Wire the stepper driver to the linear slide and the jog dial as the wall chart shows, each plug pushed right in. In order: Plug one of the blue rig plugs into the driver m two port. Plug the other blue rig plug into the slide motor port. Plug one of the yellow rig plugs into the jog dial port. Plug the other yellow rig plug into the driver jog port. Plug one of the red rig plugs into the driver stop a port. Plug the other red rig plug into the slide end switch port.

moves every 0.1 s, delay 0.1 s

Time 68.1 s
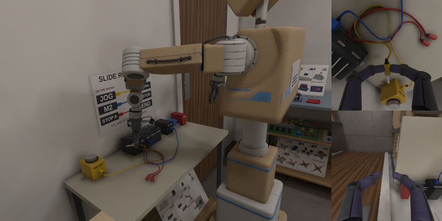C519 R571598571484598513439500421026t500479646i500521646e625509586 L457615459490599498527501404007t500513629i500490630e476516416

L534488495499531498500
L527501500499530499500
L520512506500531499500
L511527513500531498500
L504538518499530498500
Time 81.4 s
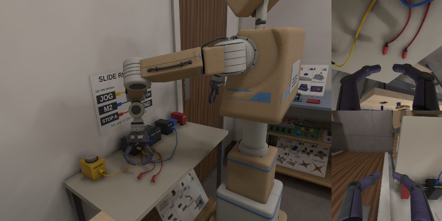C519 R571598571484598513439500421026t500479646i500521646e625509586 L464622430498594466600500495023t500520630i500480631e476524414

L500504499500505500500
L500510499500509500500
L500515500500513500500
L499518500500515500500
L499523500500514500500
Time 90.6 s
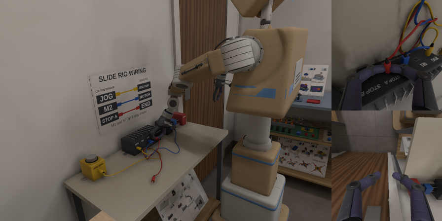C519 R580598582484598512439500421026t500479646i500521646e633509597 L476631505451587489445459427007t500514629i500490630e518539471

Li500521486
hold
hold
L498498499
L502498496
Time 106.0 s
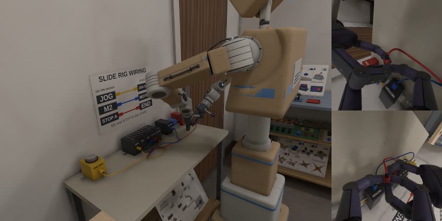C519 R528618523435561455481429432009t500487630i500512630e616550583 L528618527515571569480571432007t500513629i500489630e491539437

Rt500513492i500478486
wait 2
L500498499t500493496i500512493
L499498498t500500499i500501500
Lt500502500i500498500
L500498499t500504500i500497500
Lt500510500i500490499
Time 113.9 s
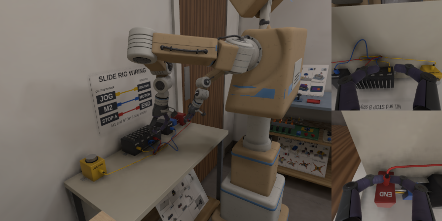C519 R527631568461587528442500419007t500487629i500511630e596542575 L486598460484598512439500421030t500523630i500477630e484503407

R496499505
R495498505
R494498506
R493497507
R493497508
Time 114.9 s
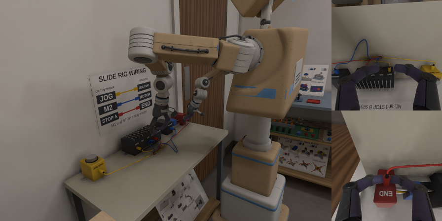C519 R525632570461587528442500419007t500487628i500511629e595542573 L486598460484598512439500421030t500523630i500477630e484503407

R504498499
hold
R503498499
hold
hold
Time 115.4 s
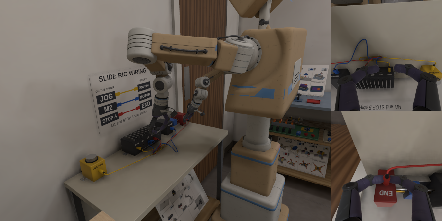C519 R525631570460587529441500419007t500487629i500511630e596542574 L486598460484598512439500421030t500523630i500477630e484503407

hold
R502498500t500507496i500488494 L496501496502500503500
R501499501t500499500i500499500 L489505491504500506500t500506500i500495500
Rt500498500i500501500 L484508486507500508500t500510502i500490502e502520470
Rt500496500i500503500 L479510483508500510500e505524461
R501499500t500492500i500508500 L478511482508499510500
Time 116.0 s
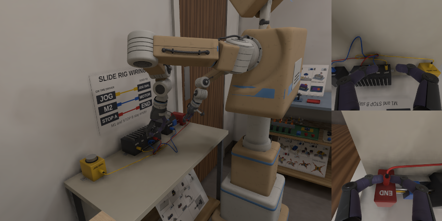C519 R525631570460587528442500419011t500486629i500513631e596542574 L481601457478596517439500421040t500529630i500473631e485507399

R502499500t500492501i500509500 L479511483508499510500i500498500
Rt500496501i500507500 L483507486507500509500
R503497499i500502500 L488504489505500507500
R506489496t500501500 L494502494
R510479493 L499500498501500502500
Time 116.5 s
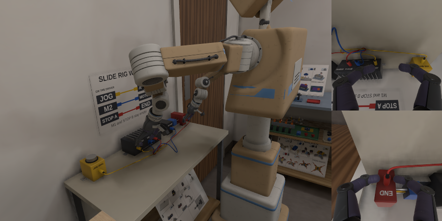C519 R526631569461587529441500419027t500478630i500522631e596542574 L471606449463589528439500420050t500534632i500467632e490515382

R518472490e504486510
R525468487
R532467484500501499500
R535470483t500494500i500506500e501484507
R536473483500501499500t500488501i500512501e494476502
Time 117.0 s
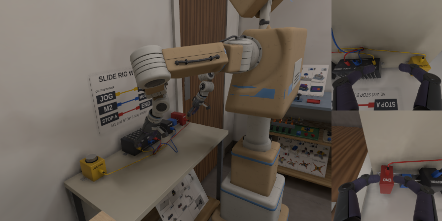C519 R534619565460587528442500419026t500479630i500521631e599536580 L470606449462588529439500420050t500534632i500467632e491516380

R533476484500502499500e488470500
R527480488i500507501e487470497
R521485492e490477497
R513492496e494486498
hold
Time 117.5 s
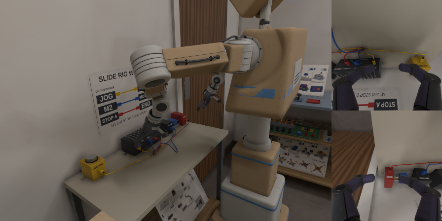C519 R550607557461587529440499420049t500467631i500532632e595523580 L470606449462588529439500420050t500534632i500467632e491516380

R502499500
hold
L501498500
hold
hold
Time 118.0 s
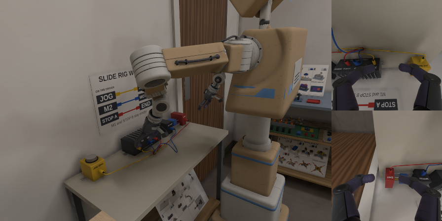C519 R551606556461588529440500420050t500466631i500533632e595521580 L470606449462588529439500420050t500534632i500467632e491516380

hold
hold
hold
hold
hold
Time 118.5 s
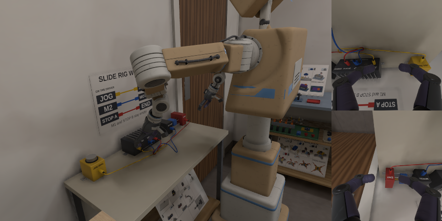C519 R551606556462588529440500420050t500466631i500533632e594521580 L470606449462588529439500420050t500534632i500467632e491516380

done
